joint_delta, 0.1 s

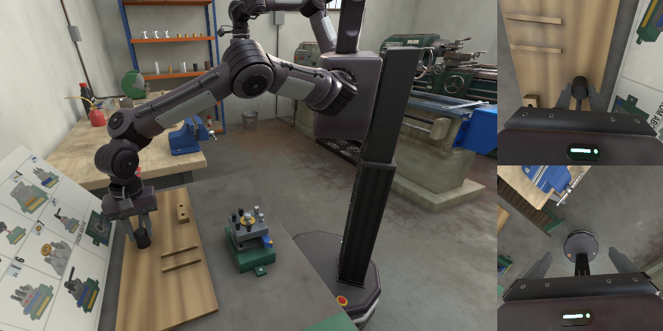R joints 156 3 -124 83 -77 68 157, 444 -20 358, 0 0 -100, 0 -100 0, 110. L joints -56 129 8 57 -51 45 47, 489 624 48, 0 0 -100, 76 65 0, 31. Torso joints 691. Base. Camera 60 961 481, 31 -83 -47, -94 -34 -3

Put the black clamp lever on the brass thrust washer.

R500501500501500500500500 L512499496504495501496469 B500500500
